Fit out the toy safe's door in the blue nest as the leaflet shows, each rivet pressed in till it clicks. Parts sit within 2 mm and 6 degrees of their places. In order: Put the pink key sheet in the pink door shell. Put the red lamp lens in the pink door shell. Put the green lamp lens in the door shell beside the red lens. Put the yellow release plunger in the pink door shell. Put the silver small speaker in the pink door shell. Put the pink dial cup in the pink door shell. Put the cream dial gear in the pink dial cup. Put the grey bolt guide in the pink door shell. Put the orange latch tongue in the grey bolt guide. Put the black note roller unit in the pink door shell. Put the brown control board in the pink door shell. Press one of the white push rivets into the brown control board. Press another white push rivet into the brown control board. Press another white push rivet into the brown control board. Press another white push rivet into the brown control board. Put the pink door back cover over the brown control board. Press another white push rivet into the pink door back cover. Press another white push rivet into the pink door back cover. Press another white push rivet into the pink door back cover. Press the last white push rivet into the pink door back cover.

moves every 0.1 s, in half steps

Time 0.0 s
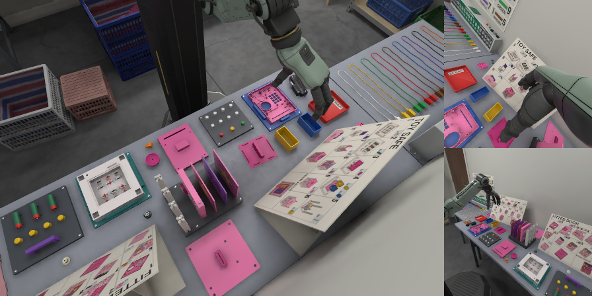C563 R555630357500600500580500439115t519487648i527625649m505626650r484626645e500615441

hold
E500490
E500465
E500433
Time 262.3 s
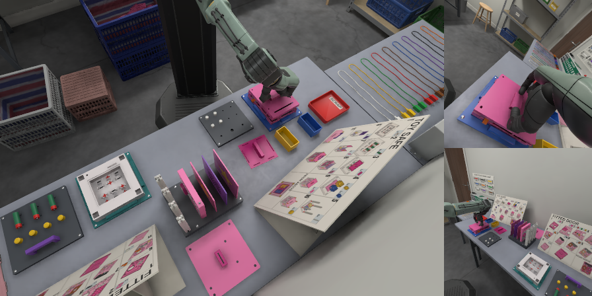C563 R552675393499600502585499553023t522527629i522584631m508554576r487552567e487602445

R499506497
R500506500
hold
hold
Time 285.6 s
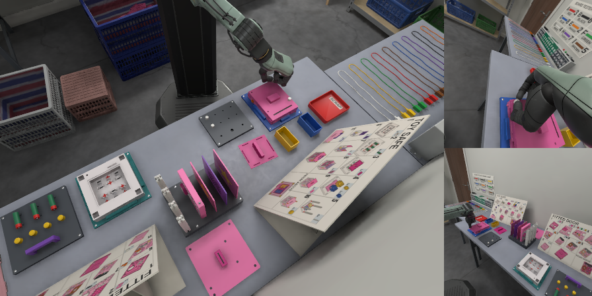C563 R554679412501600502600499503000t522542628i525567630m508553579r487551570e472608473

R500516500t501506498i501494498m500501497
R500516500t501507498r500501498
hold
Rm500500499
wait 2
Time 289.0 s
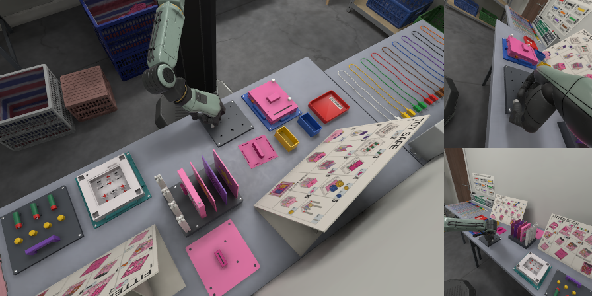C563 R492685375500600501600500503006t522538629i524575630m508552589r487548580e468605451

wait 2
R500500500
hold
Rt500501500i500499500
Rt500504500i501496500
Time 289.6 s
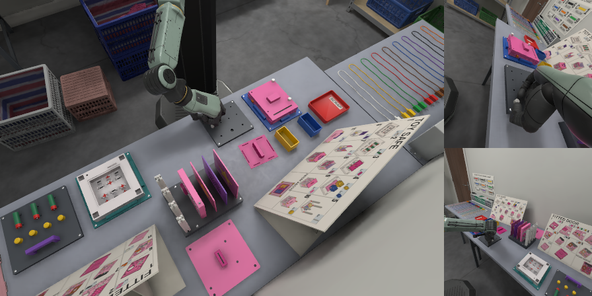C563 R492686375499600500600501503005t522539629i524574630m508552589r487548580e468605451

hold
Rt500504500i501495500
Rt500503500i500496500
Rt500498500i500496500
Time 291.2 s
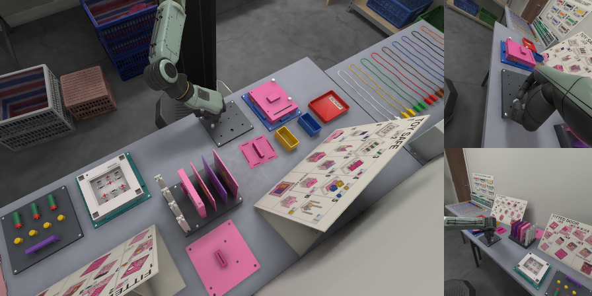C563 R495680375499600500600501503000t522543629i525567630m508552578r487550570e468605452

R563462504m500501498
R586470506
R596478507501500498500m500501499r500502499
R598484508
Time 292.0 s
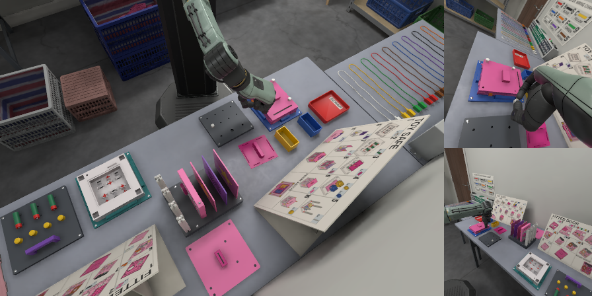C563 R536671377499600501600501504000t522543629i525567630m508554576r487552568e477605452

R578504506
R557516502499502497500
R531520500
R509520501
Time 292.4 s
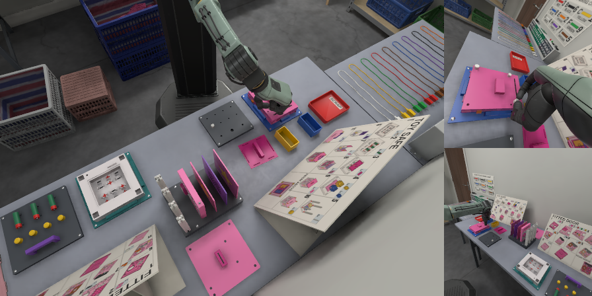C563 R546674378499600501600501503000t522543629i525567630m508554576r487552568e482604449

R500512500
hold
hold
hold
R500506500
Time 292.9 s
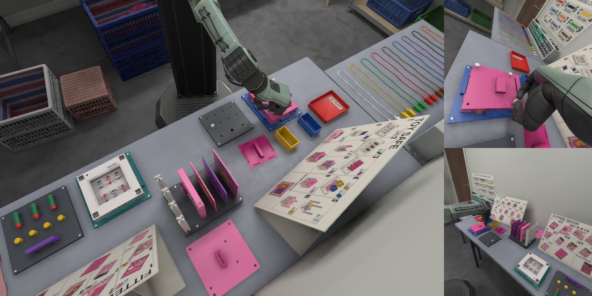C563 R546675378500600501600500503000t522543629i525567630m508554576r487552568e482604449

R501512498
R499512497502500501500
R500510500
R500510500
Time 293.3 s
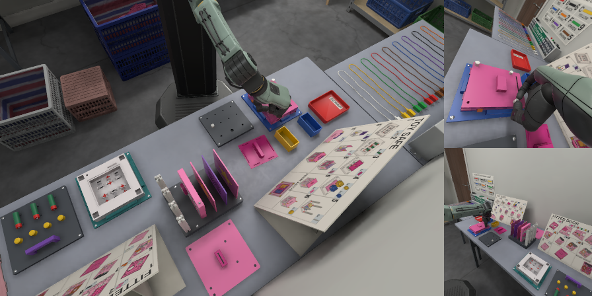C563 R546677377499600501600500503000t522543629i525567630m508554576r487552568e482604448

R500508500
hold
hold
R499504502
R499506502
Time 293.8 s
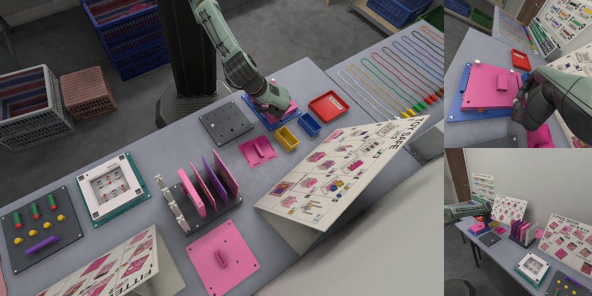C563 R546678377500600501600500503000t522543629i525567630m508554576r487552568e482603448

R499510502
R499514502
R499516502
R499516502
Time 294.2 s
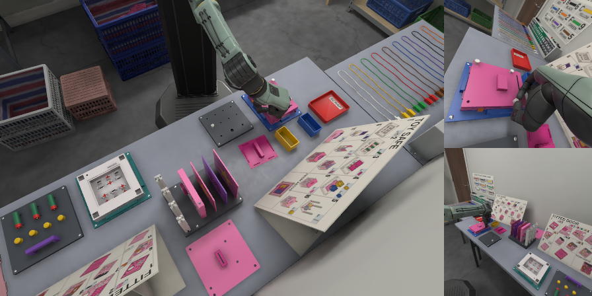C563 R546679377500600501600500503000t522542628i525567629m508554576r487552568e483603447

R499518502
R499518502
R499518502
hold
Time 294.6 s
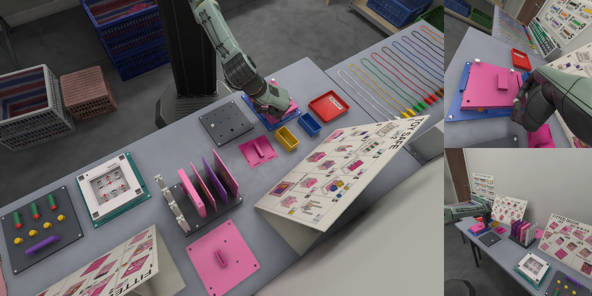C563 R546679377500600501600500503000t522542628i525567629m508554576r487552568e483603447

hold
R499510502t500504499i500497500
R499504502t500501500i500499500
R500500500t500499500i500501500
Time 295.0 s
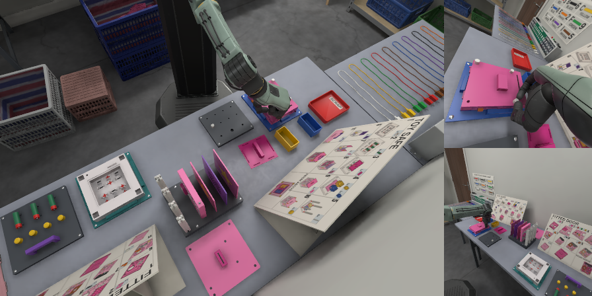C563 R546679377500600501600500503000t522542628i525566629m508554576r487552568e482603447

R500496500
R499490502t500498500i500502500
R497482501t500497500i499505500m500499503r500499503
R494474499i499506501m500499508r500498506
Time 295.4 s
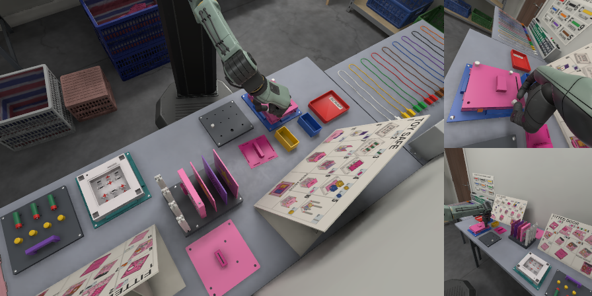C563 R546676377500600501600500503003t522539628i524570629m508553578r487551569e482604448

R484472495t500498501m500498509r500499506
R461476490500498500500i500503501m500499508r500499506
R439482484m499500506r500499506
R421492480i500501501r500498505
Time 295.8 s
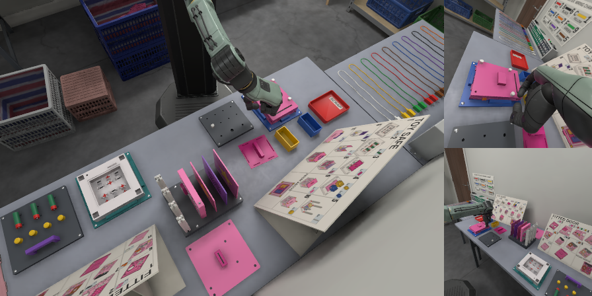C563 R536671375500600501600500503006t522538629i524574630m508552588r487549578e479604449

R411502476500500500500t501500500
R410508475
R409512477
R407514476499498502500
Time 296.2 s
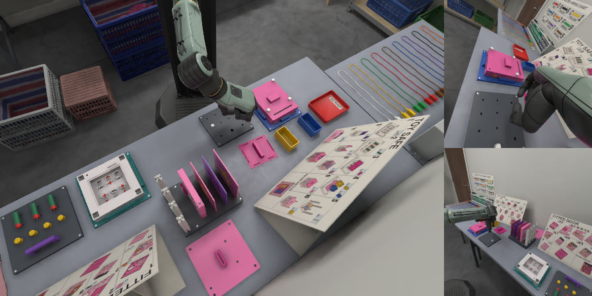C563 R515673370501600500600499503007t522538629i524575631m507552589r487548579e474604448

R409518477
R421526480
R436534482
R458536488
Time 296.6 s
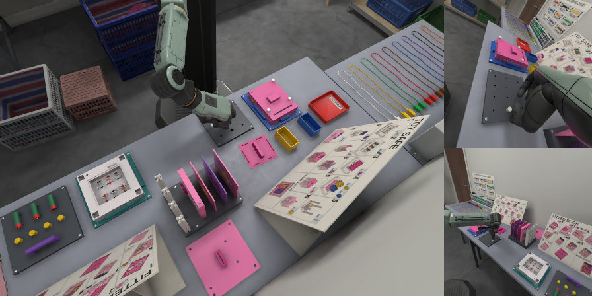C563 R499679366501600500600499504007t522538629i524575631m507552589r487548579e470603444

R480534495
R495528497
R500522500
R499516502
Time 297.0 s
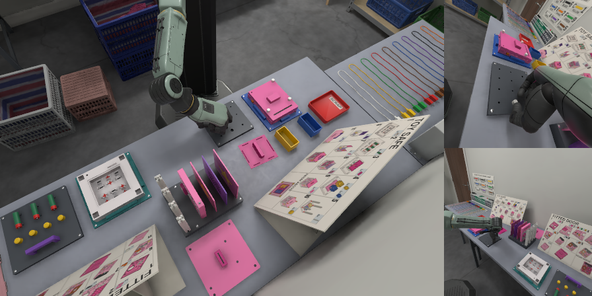C563 R497685366500600500600500504007t522538629i524575631m507552589r487548579e469602441

R500510500
R500504500
hold
R500500500
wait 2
R499500502
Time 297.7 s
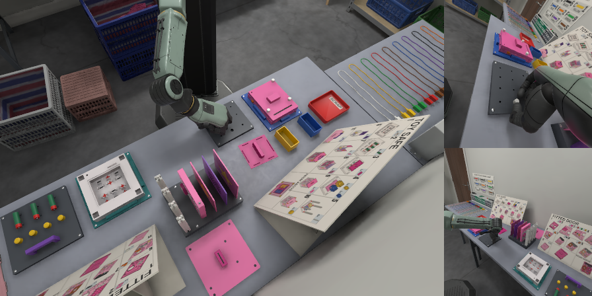C563 R497686366500600500600500504007t522538629i524575631m507552589r487548579e469602441

R498498503
R498498503
R499500502500502500500
hold
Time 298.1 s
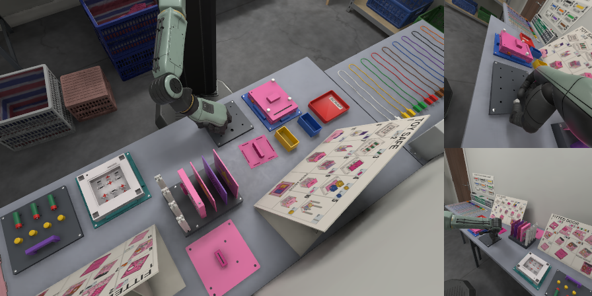C563 R497686366500600500600500504007t522538629i524575631m507552589r487548579e469602442

hold
Rt500502500i500498500
Rt500505500i500495500
Ri500495500
Ri501495500
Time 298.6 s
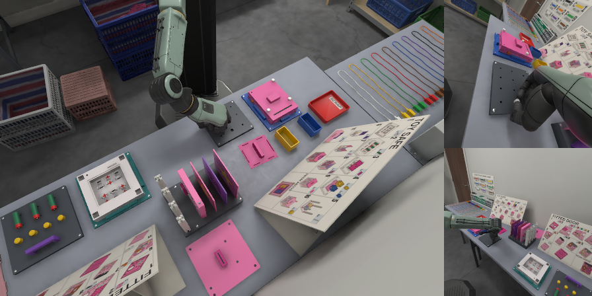C563 R497686366500600500600500503001t522542629i524571631m507552589r487548579e469602442

Rt500502500i501495500
Rt500497500i501495500
Rt500499499i500499499
Rt500503498i500498498m500500499r500500499
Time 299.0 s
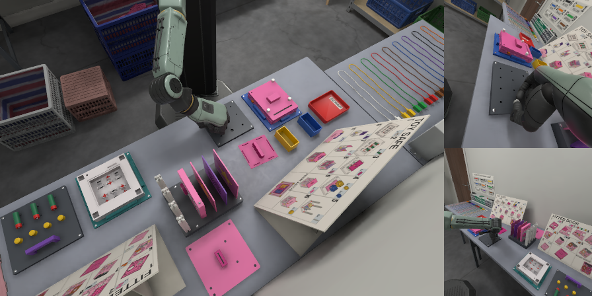C563 R497686366500600500600500503000t522540629i525567631m507552589r487548579e469602442

Ri500498498m501500497r500500497
Rt500504499i500497499m501500496r500500496
Ri500496498m500500496
Rt501504499i501496498m500500496r500500497
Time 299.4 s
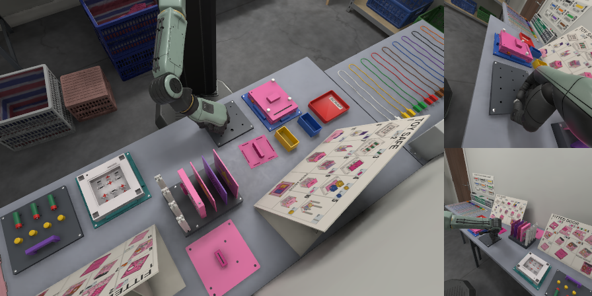C563 R497686366500600500600500503000t522542628i525567630m508552585r487548576e469602442

Rt500503499i500497499m500500496r500500497
R500500500m500500496r500501497
R500492500
R501480503r500501498
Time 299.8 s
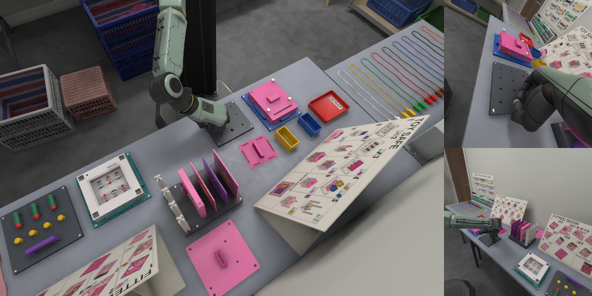C563 R497685366500600500600500503000t522542628i525567631m508553580r487549572e469602442

R510466511
R522458521
R540460538i501497498
R556468553i501496498m500501499r500501500
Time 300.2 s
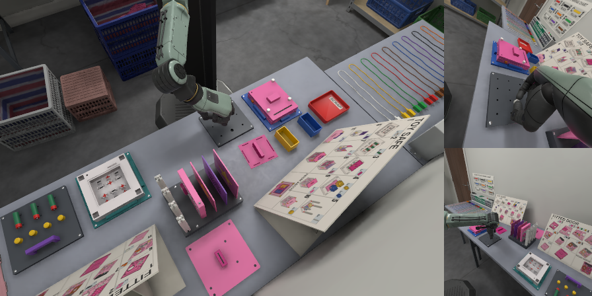C563 R502677371500600500600500503000t522542628i525567631m508552580r487550571e470605450

R564476560500498500500t501504498m500501498r500501499
R566482561t501505498i501495497m500501497r500501498
R566484564i501494497r500501497
R565486563t501506497i501494496
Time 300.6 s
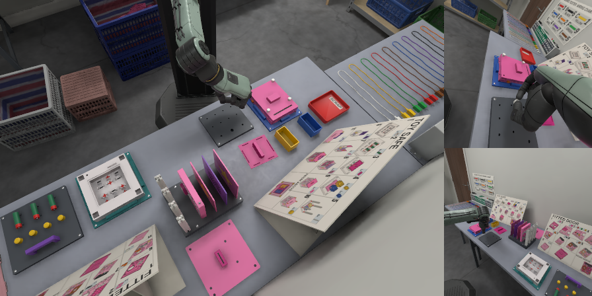C563 R517672385499600499600501504000t522542628i525567631m508554577r487551569e472607463

R566488561m500500499
R564494560
R551506550
R536518536
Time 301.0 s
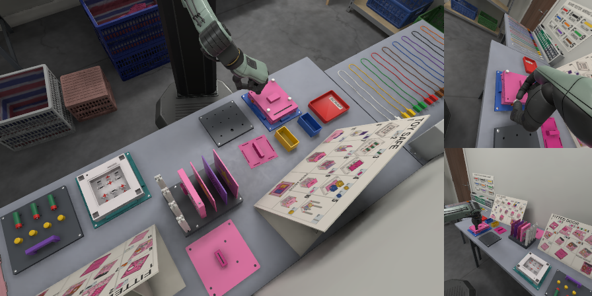C563 R530671397499600499600501504000t523542628i525567631m508554576r487551568e471608472

R518522516
R505520503
Rt500505498i501495497
Rt500503499i501497498
